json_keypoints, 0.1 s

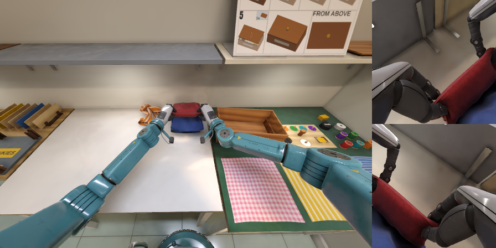R 671 -74 903, 74 27 -61, 57 21 79, 3, tips 16 35 125, 22 53 126, 3 52 127. L 673 66 901, 75 -27 -61, -57 21 -79, 3, tips 16 -33 125, 22 -51 126, 2 -50 126. Base. Head 0 46. Camera 159 0 1338, 70 0 -72, 0 -100 0
{"right": {"points": [581.6, -107.0, 975.8, 664.3, -76.8, 893.6, 677.3, -72.1, 911.5], "thumb": [16.2, 34.9, 124.6], "index": [22.0, 52.6, 126.3], "middle": [3.3, 52.5, 126.5]}, "left": {"points": [583.6, 97.9, 973.9, 666.9, 67.9, 892.1, 679.8, 63.2, 910.1], "thumb": [16.3, -32.9, 125.4], "index": [21.7, -51.4, 126.0], "middle": [1.6, -49.6, 126.3]}, "base": [0.0, 0.0, 0.000], "head": [-0.001, 0.799]}

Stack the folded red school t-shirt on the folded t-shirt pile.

{"right": {"points": [577.3, -107.9, 973.9, 660.4, -77.3, 892.3, 671.9, -73.1, 908.1], "thumb": [19.0, 68.2, 109.3], "index": [18.4, 28.7, 114.4], "middle": [4.9, 40.0, 119.2]}, "left": {"points": [579.8, 98.5, 972.0, 663.2, 68.3, 890.5, 674.7, 64.2, 906.3], "thumb": [19.0, -69.1, 109.3], "index": [18.1, -26.9, 113.9], "middle": [4.9, -37.9, 119.6]}, "base": [0.0, 0.2, 0.000], "head": [-0.001, 0.796]}
